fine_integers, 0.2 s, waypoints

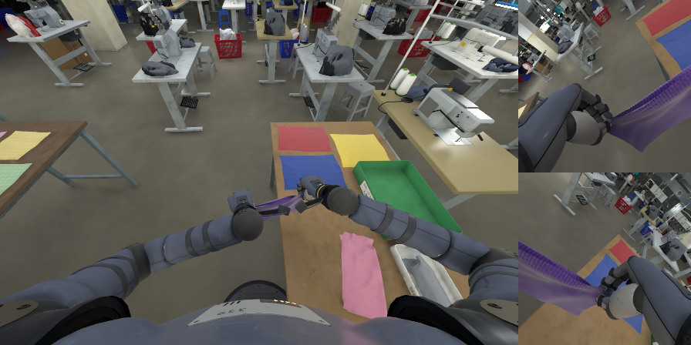R 462 -166 212, 14 3 -99, 96 25 14, 1, tips 17 42 122, 20 59 125, 4 57 125, -12 53 122, -27 55 109. L 408 45 212, 13 4 -99, -96 -25 -14, 0, tips 16 -46 122, 22 -59 125, 4 -56 124, -12 -54 121, -27 -55 109. Base. Head 0 52. Camera 125 0 785, 61 0 -79, 0 -100 0
46235,-16606,21223,18609,24167,1687,56,1721,4246,12232,2012,5880,12512,443,5725,12458,-1230,5266,12181,-2714,5530,10939,40766,4534,21236,-24007,18470,-1207,0,1649,-4624,12153,2165,-5946,12513,364,-5585,12380,-1225,-5369,12131,-2707,-5544,10941,0,0,0,-17,9088

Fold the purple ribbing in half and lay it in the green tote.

46242,-16712,21313,18608,24168,1707,0,1659,5471,11699,1995,4880,12179,459,5286,12264,-1231,5258,12182,-2717,5525,10940,40771,4464,21241,-24000,18462,-1198,0,1682,-5671,11651,2068,-4846,12106,384,-5442,12323,-1226,-5362,12133,-2720,-5622,10942,199,0,8,-26,9088
